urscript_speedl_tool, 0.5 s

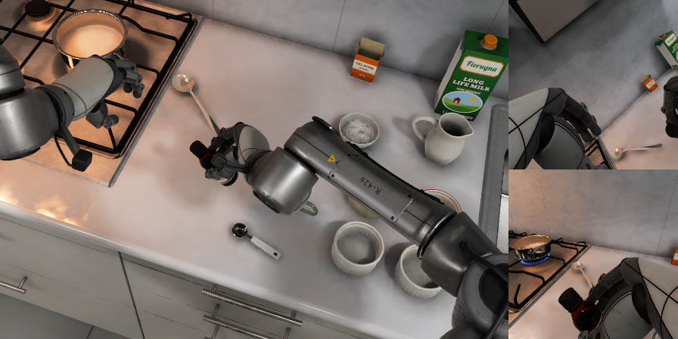R -18 852 597, -55 82 16, 22 -5 98, 31, tips 15 27 134, 25 73 135, 6 74 135, -11 72 131. L -166 724 612, 18 90 40, -47 44 -77, 39, tips 14 -23 134, 25 -78 135, 7 -78 135, -10 -44 71. Camera 1867, 5 82 56, 100 -6 0

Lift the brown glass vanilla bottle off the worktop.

speedl(in_tool([0.028, -0.086, 0.019, -0.06, 0.70, 0.10]), a=5) # right
rq_move(215) # right
set_thumb([0.000, 0.000, 0.000]) # right
set_index([0.000, 0.000, 0.000]) # right
set_middle([0.000, 0.000, 0.000]) # right
set_ring([0.000, 0.000, 0.000]) # right
speedl(in_tool([0.122, 0.017, 0.005, -0.38, 0.16, 0.48]), a=5) # left
rq_move(159) # left
set_thumb([0.000, 0.000, 0.000]) # left
set_index([0.000, 0.000, 0.000]) # left
set_middle([0.000, 0.000, 0.000]) # left
set_ring([0.000, 0.000, 0.000]) # left
